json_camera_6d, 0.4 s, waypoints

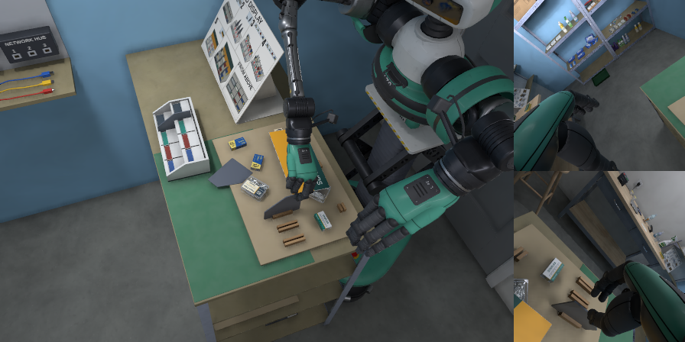R 106 49 1112, -24 66 72, 35 75 -57, 18, tips 15 31 124, 23 63 126, 6 63 125, -10 40 66, -22 39 60. L 212 87 695, -3 57 82, 94 -26 22, 96, tips 15 12 123, 21 -106 124, 4 -106 125, -13 -107 122, -28 -104 102. Base. Camera 1926, 3 -57 -82
{"right": {"position": [0.106, 0.049, 1.112], "rotation": [0.905, -0.114, 0.409, 0.350, 0.745, -0.567], "gripper": 0.018, "thumb": [0.015, 0.031, 0.124], "index": [0.023, 0.063, 0.126], "middle": [0.006, 0.063, 0.125], "ring": [-0.010, 0.040, 0.066], "little": [-0.022, 0.039, 0.060]}, "left": {"position": [0.212, 0.087, 0.695], "rotation": [-0.338, -0.779, 0.528, 0.941, -0.262, 0.216], "gripper": 0.096, "thumb": [0.015, 0.012, 0.123], "index": [0.021, -0.106, 0.124], "middle": [0.004, -0.106, 0.125], "ring": [-0.013, -0.107, 0.122], "little": [-0.028, -0.104, 0.102]}, "base": [0.000, 0.000, 0.000]}

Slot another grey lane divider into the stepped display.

{"right": {"position": [0.103, 0.068, 1.148], "rotation": [0.905, -0.114, 0.409, 0.345, 0.759, -0.553], "gripper": 0.018, "thumb": [0.015, 0.030, 0.124], "index": [0.023, 0.063, 0.126], "middle": [0.006, 0.063, 0.125], "ring": [-0.010, 0.040, 0.065], "little": [-0.021, 0.039, 0.060]}, "left": {"position": [0.211, 0.087, 0.695], "rotation": [-0.338, -0.779, 0.529, 0.941, -0.262, 0.215], "gripper": 0.096, "thumb": [0.015, 0.012, 0.123], "index": [0.021, -0.106, 0.124], "middle": [0.004, -0.106, 0.125], "ring": [-0.013, -0.107, 0.122], "little": [-0.028, -0.104, 0.102]}, "base": [0.000, 0.000, 0.000]}
